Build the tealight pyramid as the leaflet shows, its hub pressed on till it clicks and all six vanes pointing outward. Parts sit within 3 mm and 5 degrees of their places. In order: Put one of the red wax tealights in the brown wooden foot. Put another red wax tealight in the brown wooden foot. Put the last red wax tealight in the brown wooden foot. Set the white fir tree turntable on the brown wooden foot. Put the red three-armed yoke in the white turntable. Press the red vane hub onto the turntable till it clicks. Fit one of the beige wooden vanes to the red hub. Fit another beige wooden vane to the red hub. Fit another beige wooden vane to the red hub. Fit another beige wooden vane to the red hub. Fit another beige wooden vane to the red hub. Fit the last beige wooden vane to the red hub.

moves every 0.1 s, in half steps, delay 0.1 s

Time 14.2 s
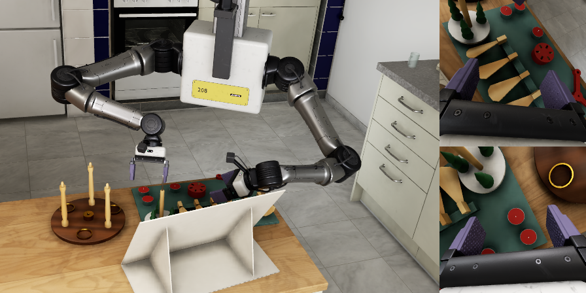C530 R461755620500585448400500501094e385697669 L517746607422555530533495594094e620734639

R500536500
R500518500
R500506500
hold
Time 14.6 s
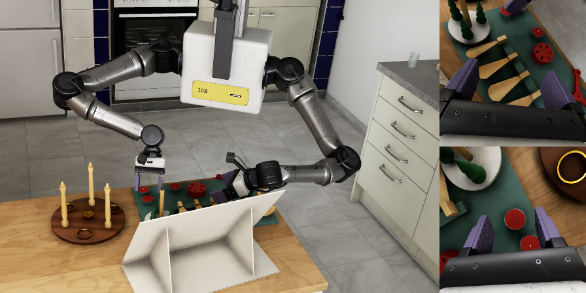C530 R461764620500585448400500501059e387701669 L517746607422555530533495594094e620734639

hold
R500514488
R503530476
R502534480
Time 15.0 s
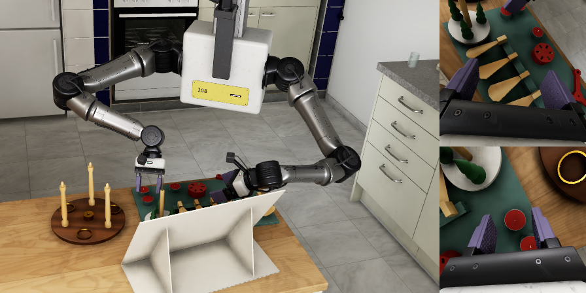C530 R461765619499585448400500501054e387702669 L517746607422555530533495594094e620734639

R502528492
R500516500
hold
hold
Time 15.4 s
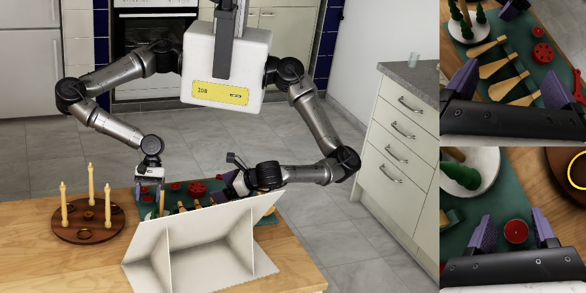C530 R461771616500585448400500501054e389705668 L517746607422555530533495594094e620734639

hold
R500500500500500500479
hold
hold
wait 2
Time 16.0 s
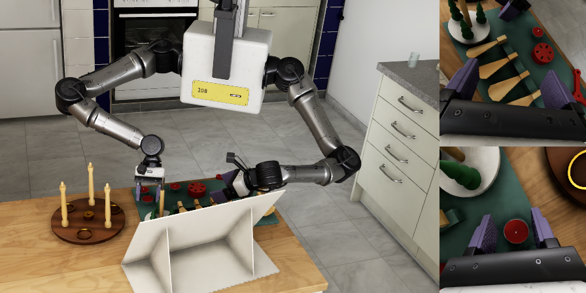C530 R461771616500585448400500501048e389705668 L517746607422555530533495594094e620734639

hold
hold
hold
R500486500500500500495 L512490494500496500500
R500462500 L532476487500492500500
